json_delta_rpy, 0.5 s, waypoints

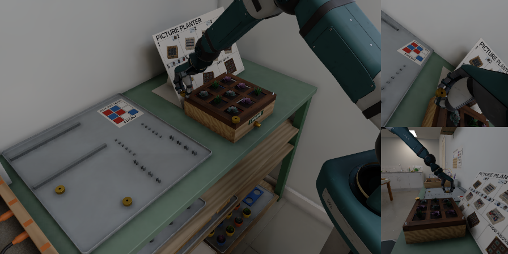R 283 -637 128, 0 1 -100, 31 -95 -1, 20, tips 15 29 124, 24 64 125, 6 63 125. Base. Camera 502 236 730, -20 -74 -65, -96 27 -1

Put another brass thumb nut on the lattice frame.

{"arm": {"position": {"x": -22.9, "y": -34.4, "z": -4.9}, "rotation": {"roll": -0.5, "pitch": 0.1, "yaw": -2.5}, "grip": 0.05, "thumb": {"thumb_x": 1.0, "thumb_y": 8.2, "thumb_z": -2.0}, "index": {"index_x": -1.0, "index_y": -5.2, "index_z": -1.0}, "middle": {"middle_x": -0.3, "middle_y": -3.4, "middle_z": -1.3}}}
